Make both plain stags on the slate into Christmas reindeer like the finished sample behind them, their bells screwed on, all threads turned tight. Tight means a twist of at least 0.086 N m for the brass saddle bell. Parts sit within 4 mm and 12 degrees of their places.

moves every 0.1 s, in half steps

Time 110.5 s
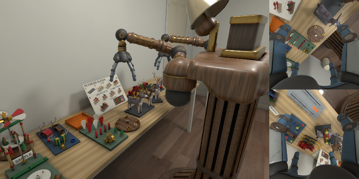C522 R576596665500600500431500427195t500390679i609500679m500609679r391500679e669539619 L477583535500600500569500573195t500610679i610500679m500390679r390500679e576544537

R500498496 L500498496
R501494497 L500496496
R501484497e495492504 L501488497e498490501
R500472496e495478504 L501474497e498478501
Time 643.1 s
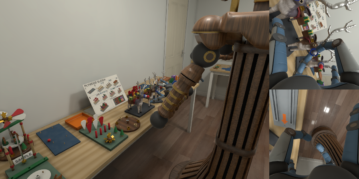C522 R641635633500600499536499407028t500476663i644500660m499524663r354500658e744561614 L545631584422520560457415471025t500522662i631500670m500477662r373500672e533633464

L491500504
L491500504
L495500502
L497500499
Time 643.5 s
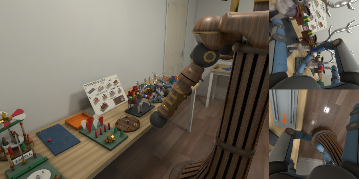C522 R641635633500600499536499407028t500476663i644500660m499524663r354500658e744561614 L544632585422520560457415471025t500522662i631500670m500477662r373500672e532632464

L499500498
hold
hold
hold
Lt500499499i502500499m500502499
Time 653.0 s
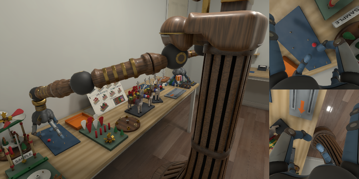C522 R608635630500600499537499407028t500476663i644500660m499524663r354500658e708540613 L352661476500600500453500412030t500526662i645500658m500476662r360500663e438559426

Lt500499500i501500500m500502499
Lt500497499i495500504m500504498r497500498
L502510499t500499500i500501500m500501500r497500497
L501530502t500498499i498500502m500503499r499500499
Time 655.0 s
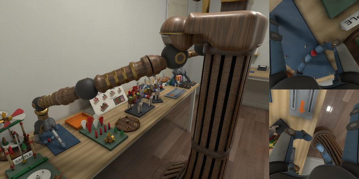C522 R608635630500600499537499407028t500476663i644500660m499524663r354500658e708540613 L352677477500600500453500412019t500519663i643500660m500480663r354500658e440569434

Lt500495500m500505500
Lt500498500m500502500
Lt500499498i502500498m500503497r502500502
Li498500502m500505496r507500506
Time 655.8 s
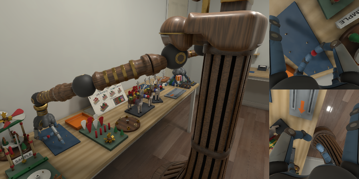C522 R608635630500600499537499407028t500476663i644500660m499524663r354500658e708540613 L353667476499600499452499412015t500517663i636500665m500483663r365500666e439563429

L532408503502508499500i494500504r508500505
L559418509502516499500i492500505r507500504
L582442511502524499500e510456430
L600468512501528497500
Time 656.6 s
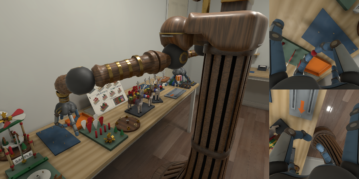C522 R608635630500600499537499407028t500476663i644500660m499524663r354500658e708540613 L387650481498600500425499434015t500517663i627500671m500482663r373500671e445548399

L610490516501532497500
L610492516499532498500
L610492514499532498500
L608492515501532497500e507488486
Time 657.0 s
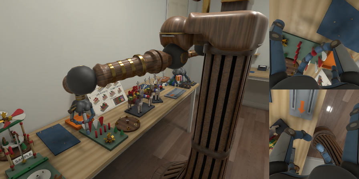C522 R608635630500600499537499407028t500476663i644500660m499524663r354500658e708540613 L414648485499600500410499457015t500517663i626500671m500482663r373500671e449546392

L608492515501532497500
L608494515501532497500
L610496514501532497500
L610498514499532498500
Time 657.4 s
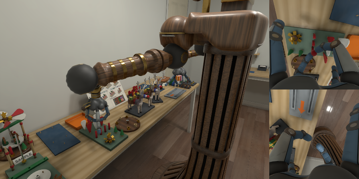C522 R608635630500600499537499407028t500476663i644500660m499524663r354500658e708540613 L438647488499600500402499480015t500517663i626500671m500482663r373500671e450544390

L608500515499530498500e491500515
L608500515499530498500e487498521
L604502512499530498500
L600504512501530497500
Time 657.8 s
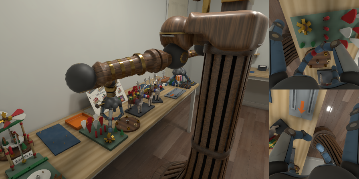C522 R608635630500600499537499407028t500476663i644500660m499524663r354500658e708540613 L461648492499600500400499503015t500517663i626500671m500482663r373500671e448544393

L588506511501526497500
L567504507499518498500
L543504503499512498500
L518502501
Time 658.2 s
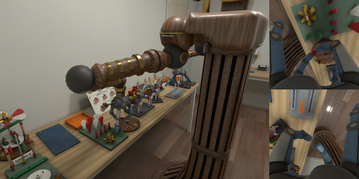C522 R608635630500600499537499407028t500476663i644500660m499524663r354500658e708540613 L474649494500600500401500516015t500517663i626500671m500482663r373500671e445547399

hold
L501500497
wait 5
L499500498
hold
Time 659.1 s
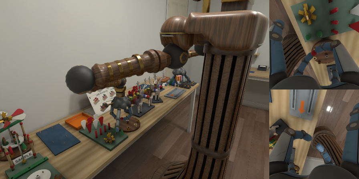C522 R608635630500600499537499407028t500476663i644500660m499524663r354500658e708540613 L474649494500600500401500516015t500517663i626500671m500482663r373500671e445547399

hold
hold
B494494500
B483485500
B472475500
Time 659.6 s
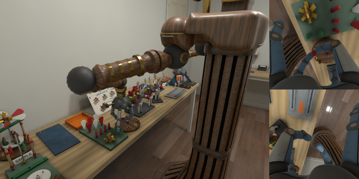C522 R610635630501600499537499407028t500476663i644500660m499524663r354500658e712540613 L476650494501600500401501516015t500517663i626500671m500482663r373500671e450547399

B464468500
B460464500
B460464500
L496502500 B465468500
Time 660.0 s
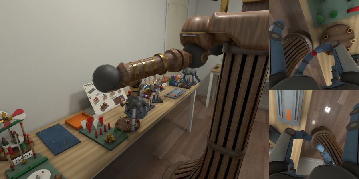C522 R636635631499600499537499407028t500476663i644500660m499524663r354500658e735539614 L501648495500600500401500516015t500517663i626500671m500482663r373500671e472547400

B474476500
B485487500
hold
hold
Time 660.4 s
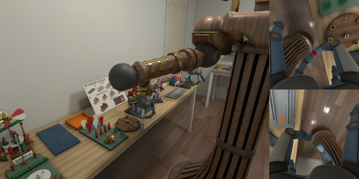C522 R646635632499600499537499407028t500476663i644500660m499524663r354500658e745540615 L512649496500600500401500516015t500517663i626500671m500482663r373500671e483547400

hold
hold
hold
hold
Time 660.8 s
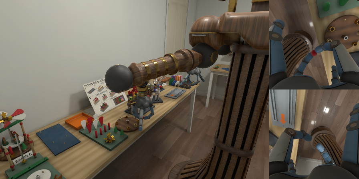C522 R644635632500600499537499407028t500476663i644500660m499524663r354500658e744540615 L510649496500600500401500516015t500517663i626500671m500482663r373500671e482547401

hold
hold
hold
L502512519506504504500
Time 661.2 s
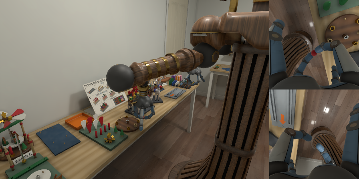C522 R645635632500600499537499407028t500476663i644500660m499524663r354500658e745540615 L510649496500600500401500516015t500517663i626500671m500482663r373500671e482547401

L504524542513506509500
L505534564517510514500
L509540579522512519500
L520538588523510522500
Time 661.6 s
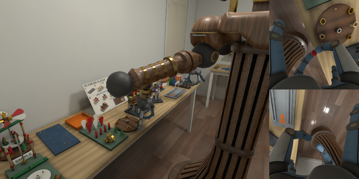C522 R645635632500600499537499407028t500476663i644500660m499524663r354500658e745540615 L511656510491599512403488523015t500517663i626500671m500482663r373500671e481557408

L530532592523510527500
L550520587521506532500e501594585
L567508582520502535500e510602605
L579498574518500536500e522604626
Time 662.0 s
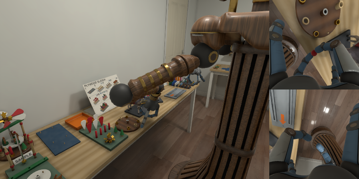C522 R645635632500600499537499407028t500476663i644500660m499524663r354500658e744540615 L520661530471592527410464524015t500517663i626500671m500482663r373500671e481577428

L585496567516496535500
L586492564513496534500
R501498497 L581490558512496532500
L557492540511496524500
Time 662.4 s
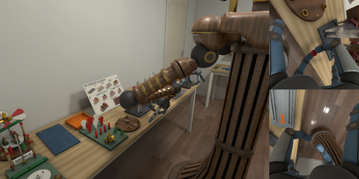C522 R645635632500600499537499407028t500476663i644500660m499524663r354500658e745540615 L537659545449579534421441517015t500517663i626500671m500482663r373500671e490596459

L528496518506498513500
L512496508503500507500t500497498m499504498
L510496507504500505500
L510496507503500503500
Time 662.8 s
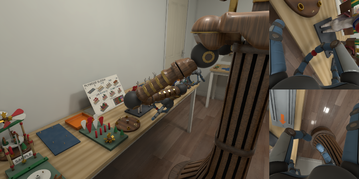C522 R645635632500600499537499407028t500476663i644500660m499524663r354500658e744539615 L541658548443574536425435514015t500517663i626500671m500482663r373500671e494601467

L510496508502500504500
L510496508502498505500
L510496508504498505500
L510496508504500505500
